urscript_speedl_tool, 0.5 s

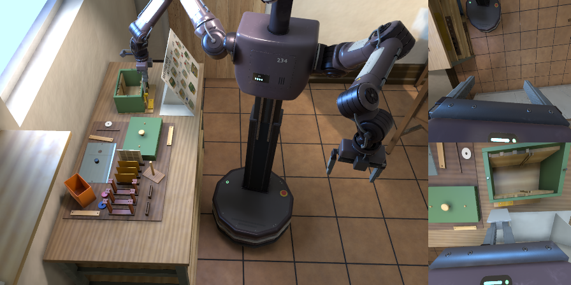R -346 1179 1382, 0 100 0, -2 0 100, 13. L 390 861 586, 0 100 0, 97 0 -24, 110. Base. Camera 2266, 0 77 63, 100 1 0

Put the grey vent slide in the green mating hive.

speedl(in_tool([0.024, 0.209, -0.007, 0.00, -0.01, -0.02]), a=5) # right
rq_move(231) # right
speedl(in_tool([0.001, 0.000, 0.000, 0.00, 0.00, 0.00]), a=5) # left
rq_move(0) # left
set_base([0.000, 0.000, 0.000])
